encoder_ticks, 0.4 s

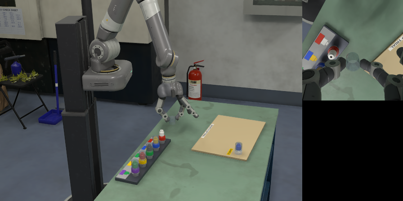R joints 20 22 -13 132 12 29 -78, 404 -198 956, 6 3 -100, 93 35 7, 25, tips 0 -24 176, 30 95 176, 0 24 177, -30 106 172. Torso joints 836. Base. Camera 561 -1900 1718, -14 92 -37, 99 13 -3
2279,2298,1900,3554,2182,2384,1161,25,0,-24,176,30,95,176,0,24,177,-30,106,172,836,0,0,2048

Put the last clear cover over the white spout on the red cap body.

2367,2290,1906,3590,2194,2361,1074,10,0,-17,173,30,95,176,0,12,174,-30,108,171,836,0,0,2048
